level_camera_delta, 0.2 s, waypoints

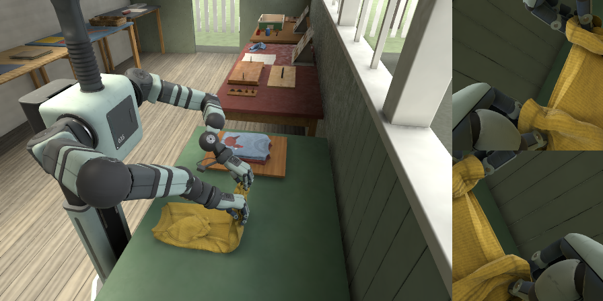R 32 661 580, 30 95 -6, 95 -28 16, 0, tips 13 32 105, 18 44 106, 3 41 107, -11 38 103. L 54 662 719, 30 95 -8, -79 29 54, 0, tips 13 -29 104, 18 -43 106, 3 -40 106, -10 -38 103. Base. Camera 1610, -1 58 82, 100 2 0

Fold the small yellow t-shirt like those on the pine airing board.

R481496504500501495500t505537478i498477487m501486492r500500500 L480496505499499495500t505463479i497522488m502513492r500500500 B500500500
